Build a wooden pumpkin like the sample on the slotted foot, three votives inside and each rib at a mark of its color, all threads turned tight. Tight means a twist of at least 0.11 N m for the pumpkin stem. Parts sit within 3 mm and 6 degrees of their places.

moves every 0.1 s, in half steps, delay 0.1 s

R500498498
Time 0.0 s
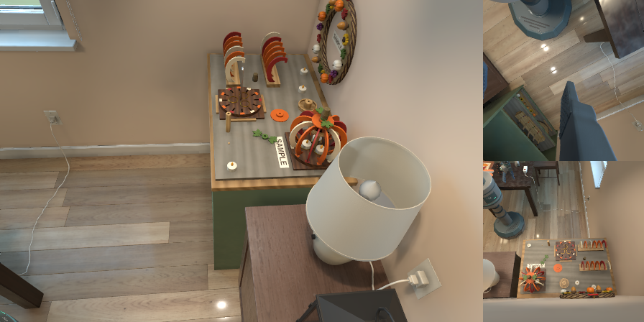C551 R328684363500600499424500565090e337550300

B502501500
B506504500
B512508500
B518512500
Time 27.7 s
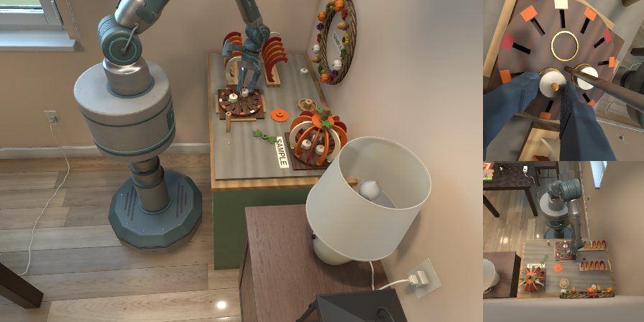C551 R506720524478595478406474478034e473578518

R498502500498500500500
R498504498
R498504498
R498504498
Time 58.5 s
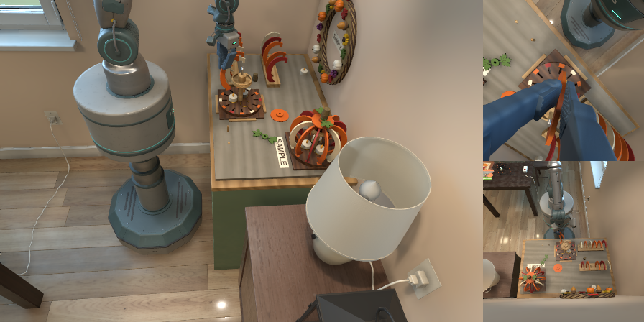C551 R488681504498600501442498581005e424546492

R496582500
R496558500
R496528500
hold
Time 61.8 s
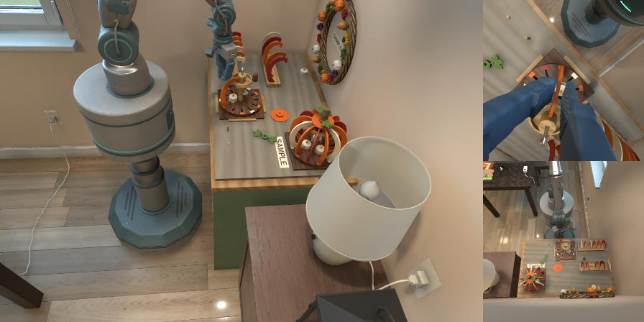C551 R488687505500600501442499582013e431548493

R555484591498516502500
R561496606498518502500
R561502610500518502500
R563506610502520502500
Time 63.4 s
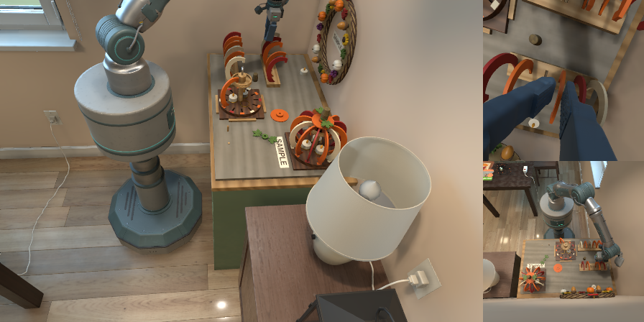C551 R537693587494600499490501599013e471587537

hold
R500498496502500498500
R500498498
hold
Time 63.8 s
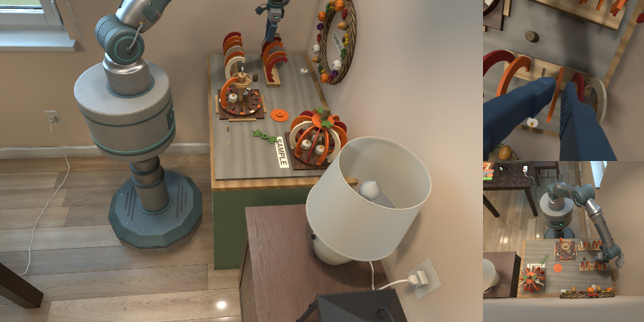C551 R537694588495600500490500600013e471588537

hold
hold
hold
R500496496
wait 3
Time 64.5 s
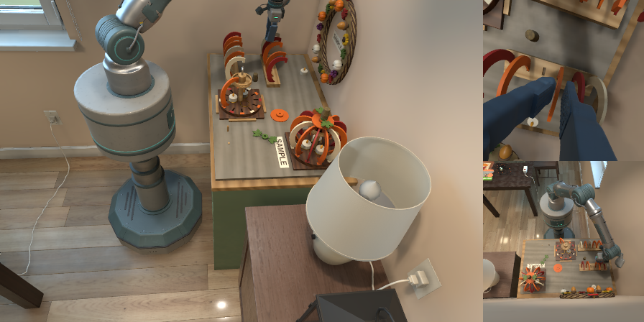C551 R537694588495600500490500600013e471588537

R498512498
R498528496
R498536496
R498532498
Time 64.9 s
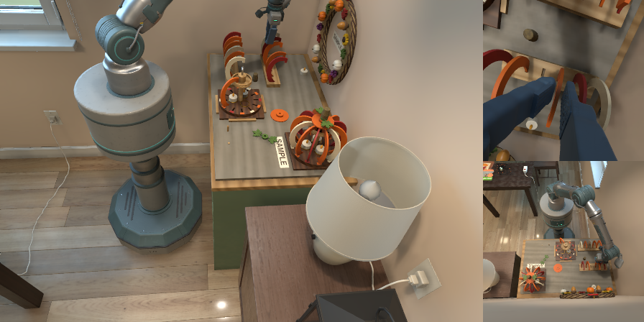C551 R537698588495600500490500600013e472589538

R496526498
R498520498500500500500
R498510496
R497504494
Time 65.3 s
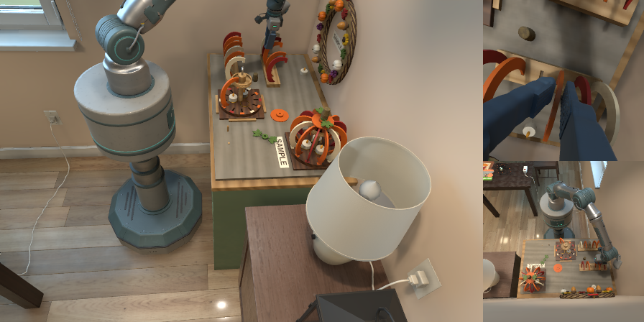C551 R537704588495600499490500600013e473592539

R497500494
R498498496500500500487
hold
hold
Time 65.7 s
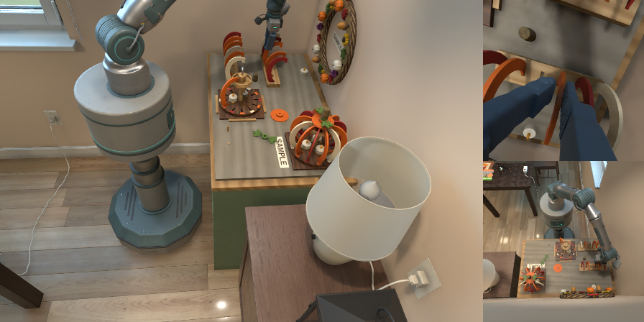C551 R537704587495600499490500600013e474593539

hold
hold
hold
R498468496
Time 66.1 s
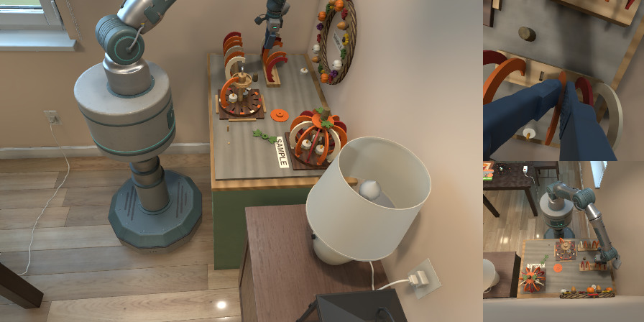C551 R537704588495600499490500600005e474593539

R497436494
R489404487500502500500
R479394476500506500500
R464396457500512500500
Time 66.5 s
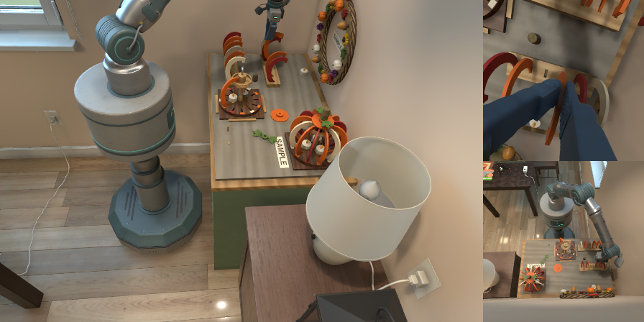C551 R536690586495600500491500600005e470586536

R450408439500514500500
R438424428500516498500
R429440419498520498500
R425456413498522500500
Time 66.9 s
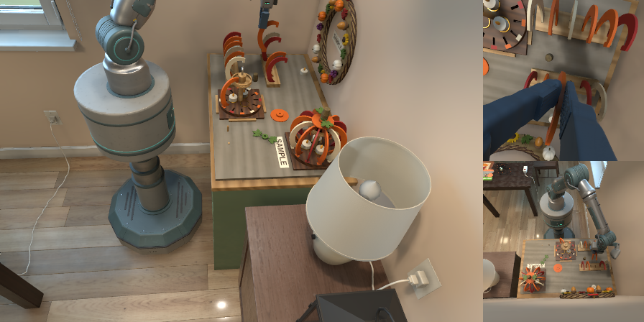C551 R525672573497600501503499600005e458569526

R425466411498522500500
R422474409498522500500
R420482408498522500500
R420490406500524498500
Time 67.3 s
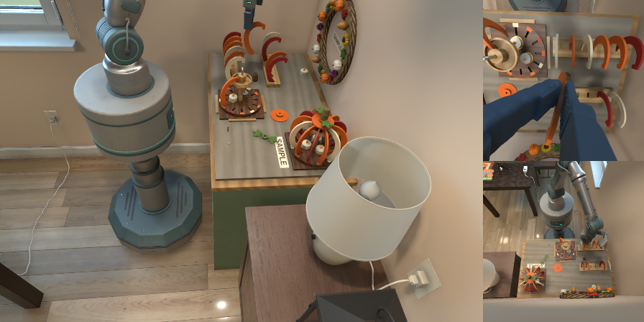C551 R509666554498600501519500598005e442555512

R420496406500524498500
R422502409498522500500
R429508417498520500500
R445518435498516500500
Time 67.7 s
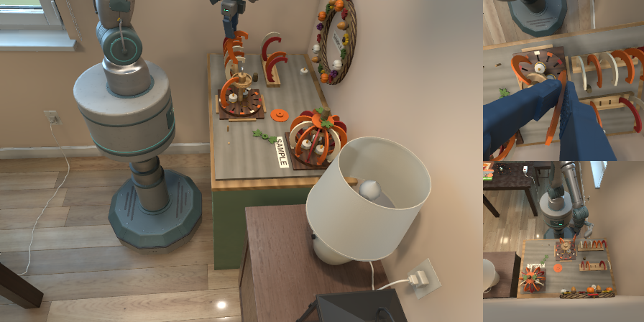C551 R493666535500600501535499594005e426547500

R461530456498510500500
R482558478
R495582494500502500500
R500598500
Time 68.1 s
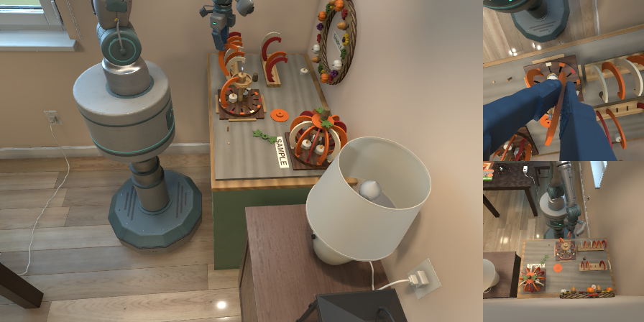C551 R486676527500600501541499591005e422546497

R496600500
R496580498
R496556498
R496526498
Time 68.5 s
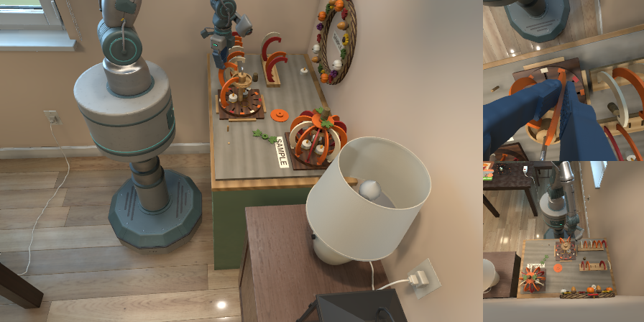C551 R486695527499600501542499591005e438551504

R496508498
hold
hold
hold
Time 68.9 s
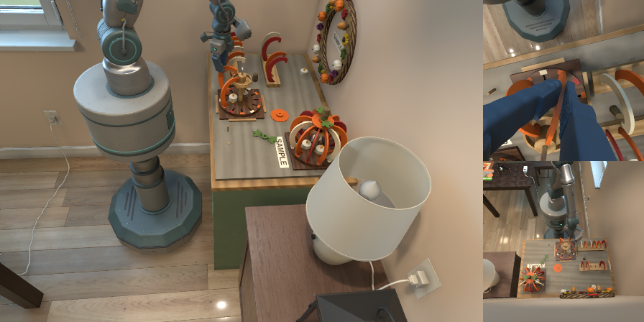C551 R486697527500600501542499591005e441552505

hold
R500498500
hold
hold
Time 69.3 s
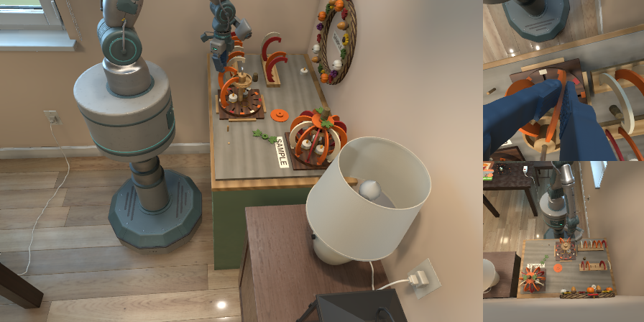C551 R486698527500600501542499591005e441552505

hold
R498498498500498498500
R498498498497498492500
R496496498497498492500
hold
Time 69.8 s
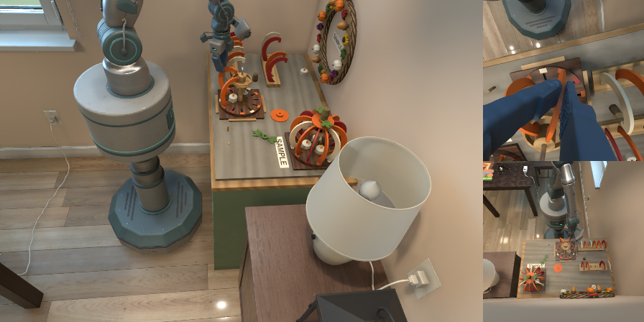C551 R486698527503600500541499591005e440552505

R498500498
R500506498
R500508498
R498508498
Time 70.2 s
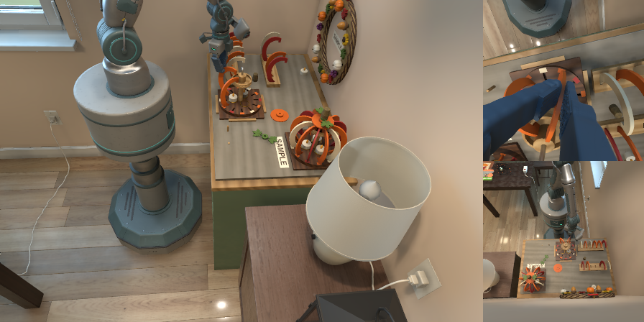C551 R486698527504600500541499591005e440552506

R498510498
R498510498
R498508498
R498508498
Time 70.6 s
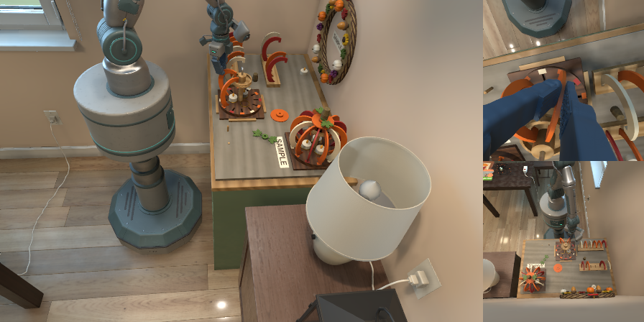C551 R486701527504600500541499591005e442553507

R498506498
hold
hold
R498498498
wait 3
R498498498500500500510
R498498498500500500507
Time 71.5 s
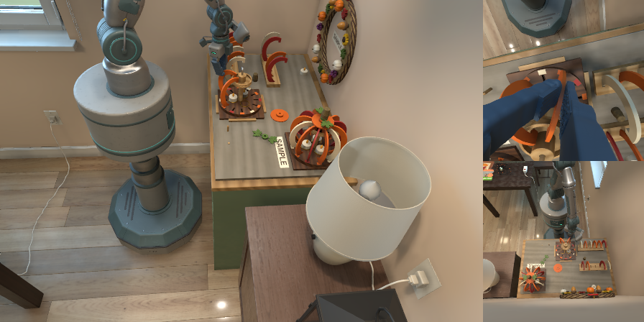C551 R486702527504600500541499591005e443554507

hold
hold
R500498500
R500496502
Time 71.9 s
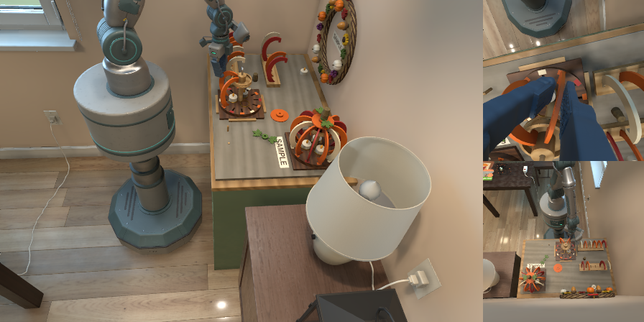C551 R486702527504600500541499591013e443554507

R500484504
R498456502
R498430498
R496416496
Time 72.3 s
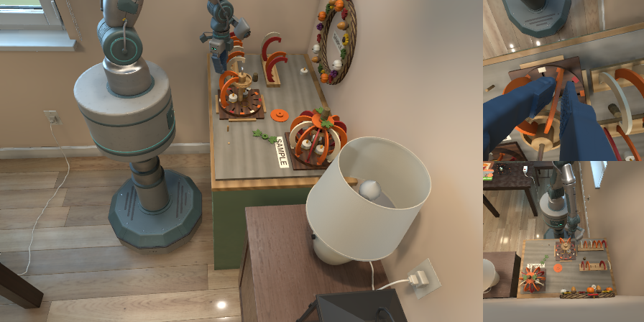C551 R486696528504600500541499591013e440552506

R506426503500498500500
R532452523500490500500
R559480542500484502500
R582498560498478504500
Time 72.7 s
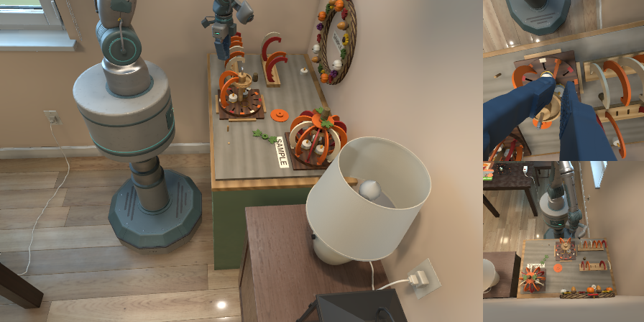C551 R491683531504600500536498593013e430548501

R596506571499474506500
R600510572500472504500
R598512571500472504500
R598516571502472502500
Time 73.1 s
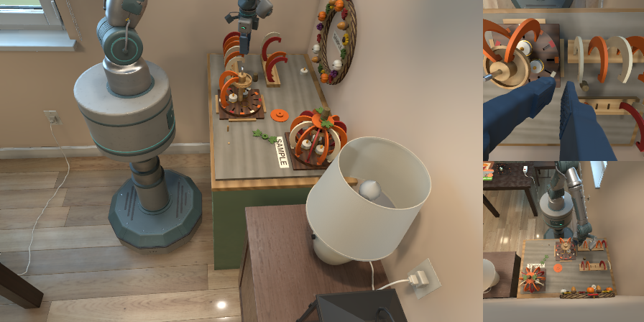C551 R512685546499600499518501598013e447556511

R598520571502472502500
R593522569502474502500
R582524560502476502500
R563524542502482502500
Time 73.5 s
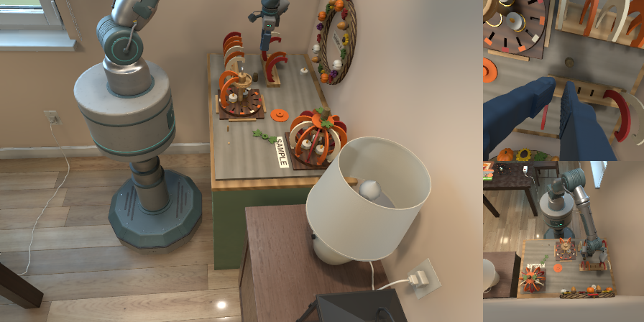C551 R532690562496600499497501600013e463571522

R539520524502490500500
R515508509
hold
hold
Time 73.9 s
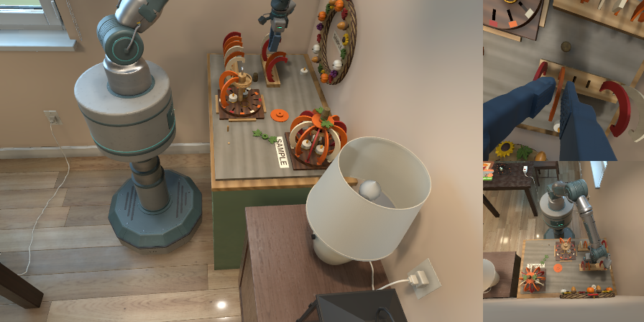C551 R539693567495600499491500600013e471580526

hold
R500504500
R500508502500498502500
R498514500
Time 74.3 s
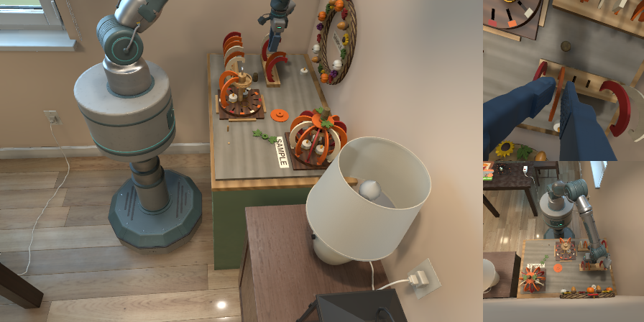C551 R539694567495600500491500600013e471580526

R498520498
R498530496
R498534498
R498530498
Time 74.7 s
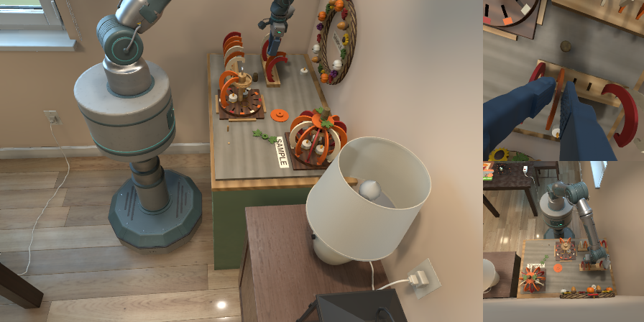C551 R540700567495600499490500599013e473583527

R498520498
R498512496
R498504496
R498500496
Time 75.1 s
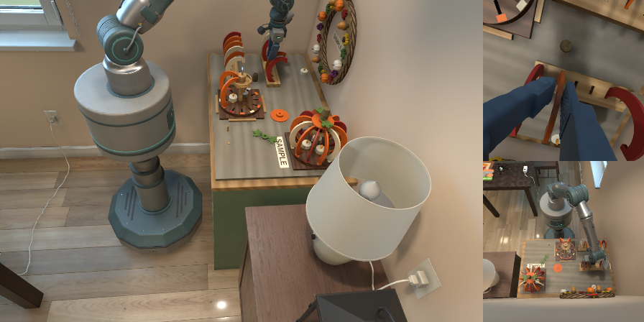C551 R539704567495600499490500599013e475586528

R500498496502500500487
R500496496
hold
hold
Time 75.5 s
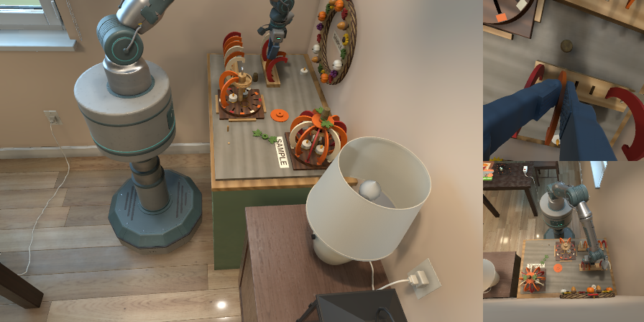C551 R540704567495600500490499599005e475586528

hold
hold
R498464498
R498428498
R496394498
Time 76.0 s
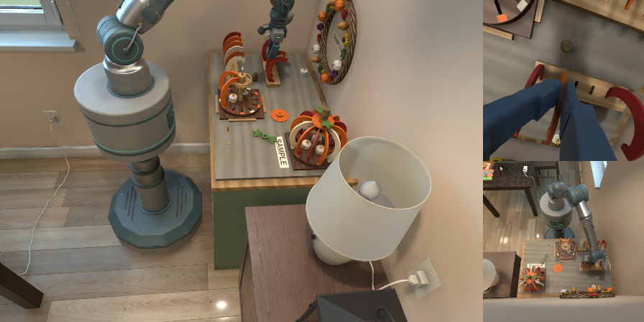C551 R540702567495600500490499599005e474584527

R496380496498502500500
R495370494498510500500
R495374486498522500500
R489392471498554500500
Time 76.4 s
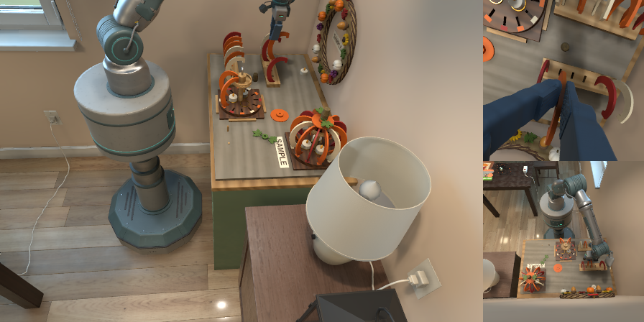C551 R539678566495600500493500600005e467574524

R481418456496584498500
R476458446496600498500
R476496444496606498500
R478526444496608498500
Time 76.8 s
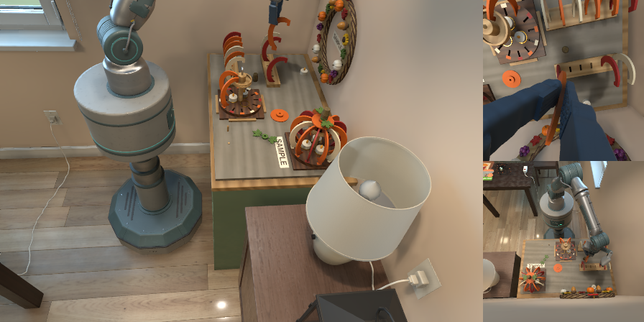C551 R536661558496600500546502589005e459565517

R478540446496608496500
R476550446496608496500
R476558444498610496500
R478568444498610496500
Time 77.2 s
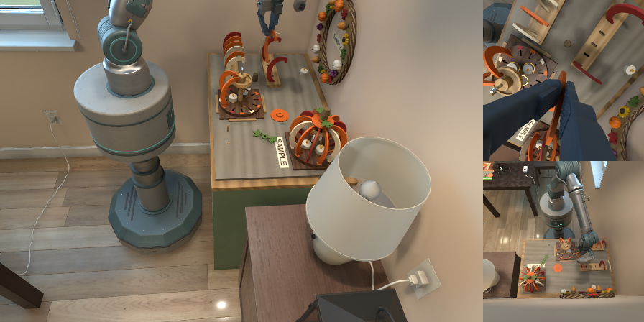C551 R532669547498600499596502528005e456562512

R478574444498608496500
R478580446500606498500
R479582450500598498500
R484572459500576498500
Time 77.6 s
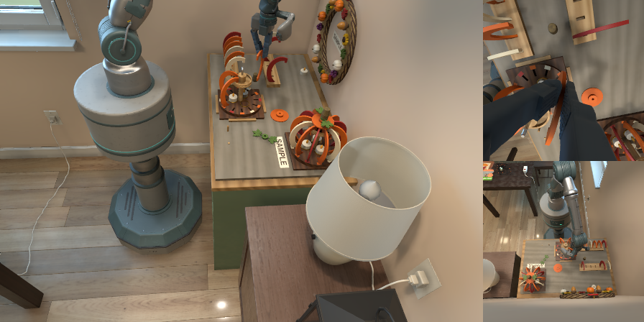C551 R528685535500600499586500449005e458562509

R487552473500552498500
R493526487500526498500
hold
hold
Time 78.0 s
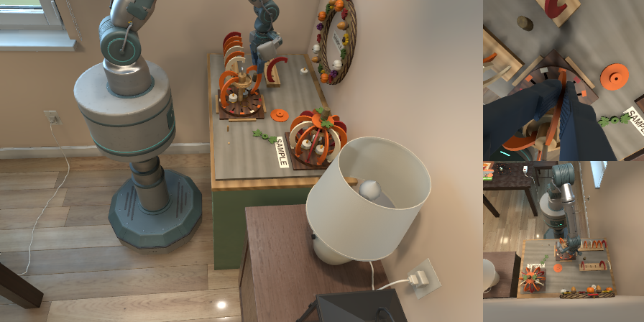C551 R525698529501600499558499418005e462565508

hold
hold
R500498500
R502500500
R502502500500500502500
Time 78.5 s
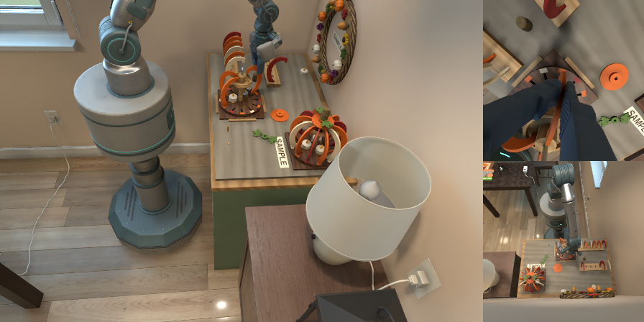C551 R525698529501600499558499419005e462565508

hold
R498504498
R496506498
R498508498
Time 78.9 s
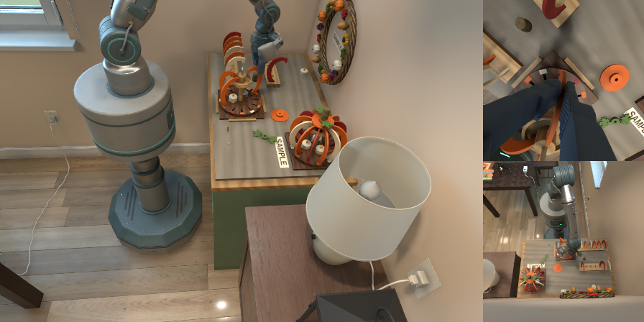C551 R526699530500600499558499419005e463566508

R498508498
R498510498
R498508498
R498508498
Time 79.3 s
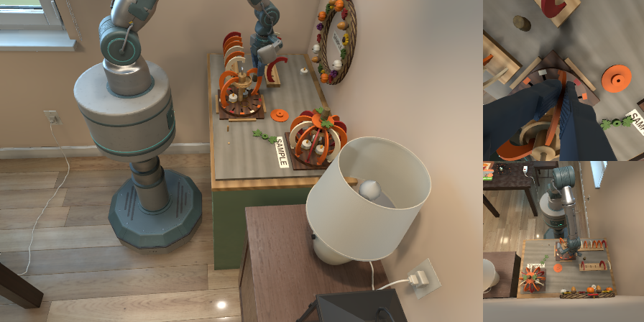C551 R526701530500600499558499419005e464567509

R498506498
R498504498
hold
hold
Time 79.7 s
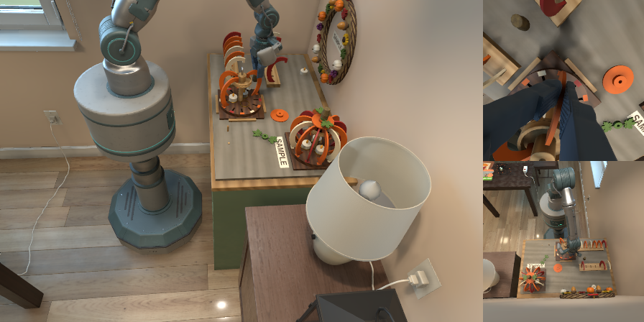C551 R526703529500600499558499419005e465568509

R498498500500500500510
R498498500500500500507
hold
hold
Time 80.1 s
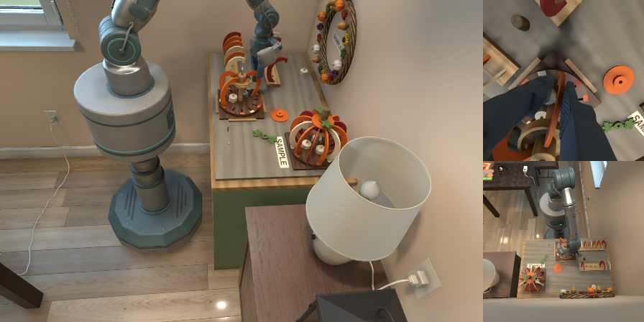C551 R526703530500600499558499419016e466568509

hold
R500496496
R501490494
R499462494
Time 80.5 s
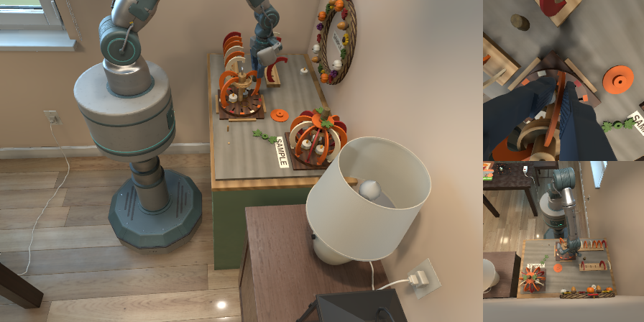C551 R526703529500600499558499419013e466568509

R498434498
R498414500500496498500
R498414504498488500500
R502442516498456502500
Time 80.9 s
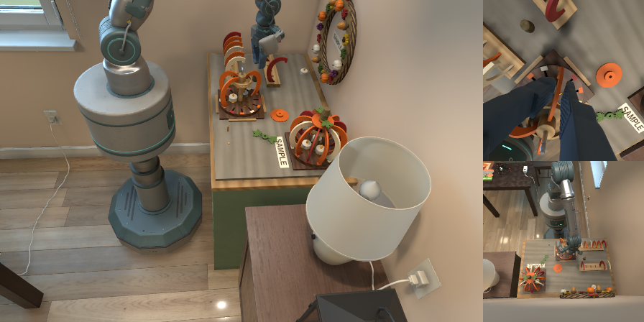C551 R526689529501600499560499420013e459563507

R505474532500422502500
R506494540500402502500
R504498542500396502500
R502498542500394502500
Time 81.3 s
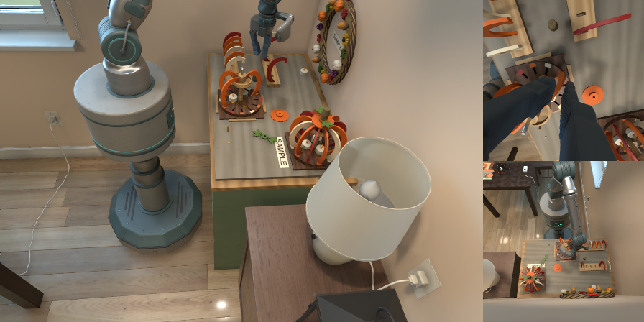C551 R527683536500600498594500466013e457561508

R504498542500392502500
R504500542500392502500
R506500542502394502500
R506500542502394502500
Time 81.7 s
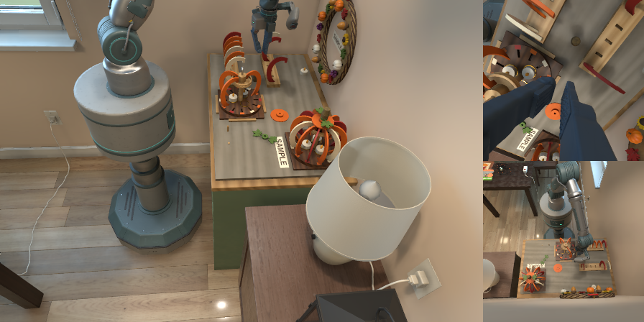C551 R529684546499600498590502544013e459564513

R504502540502392502500
R504500540502392502500
R504502542502392502500
R504502542502394502500
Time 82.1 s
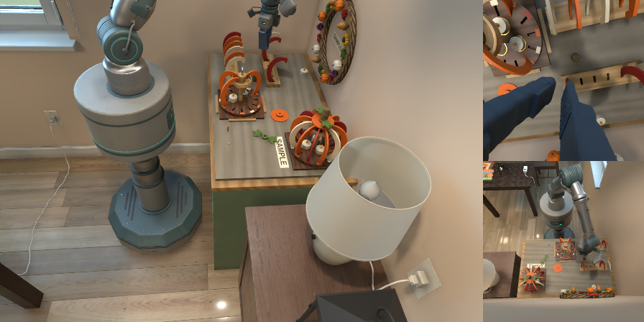C551 R530684555498600498530502595013e461567518

R504502542502394502500
R506502540502392502500
R506502540504392504500
R504504540504392504500
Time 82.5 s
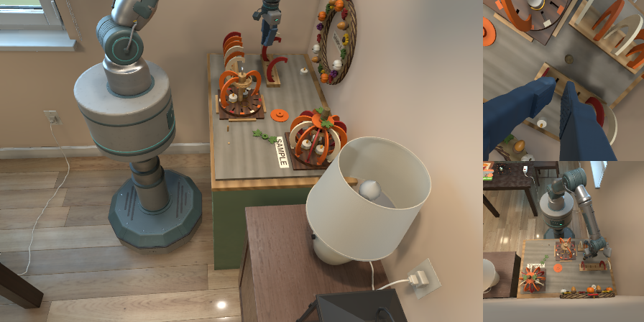C551 R532686564498600498452501588013e463571523

R504502542504394502500
R504504542502394502500
R504504542502392502500
R506506540504392502500
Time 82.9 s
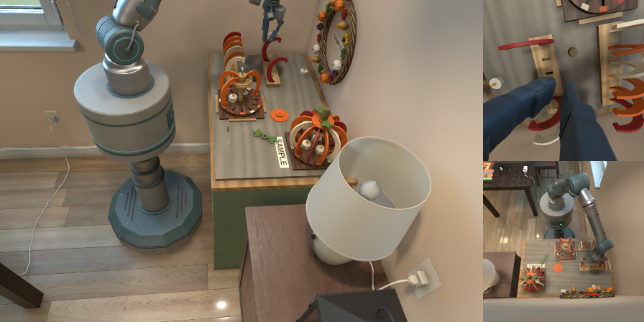C551 R533687574497600498404498527013e465575528

R506504540504394502500
R504504540502394502500
R504504542504392502500
R504508542504392502500
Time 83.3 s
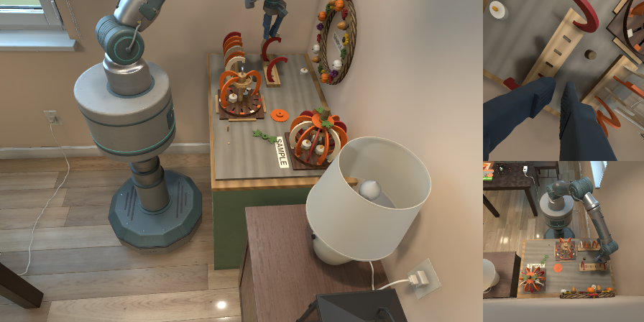C551 R534688583496600499414496449013e467581533

R504508540504394502500
R506508538504396502500
R504510536504402500500
R503512530504422500500
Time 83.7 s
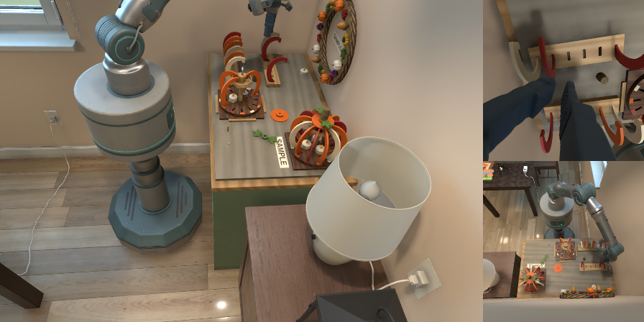C551 R536691592495600499476498403013e470587538

R502510520502446500500
R501506508502472500500
hold
hold
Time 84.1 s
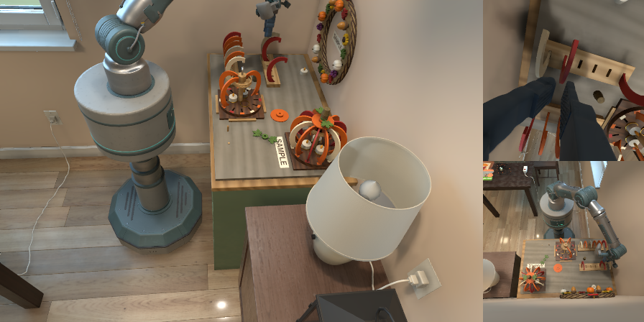C551 R536693596495600499510500400013e471592542

R498496496500500500500
hold
R498496498
hold
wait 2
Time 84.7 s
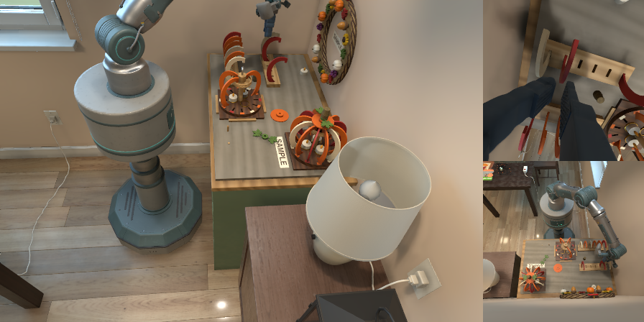C551 R536693596495600499510500400013e471592542

R498496496
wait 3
R500500496
R500506496
R500514496
R498522496
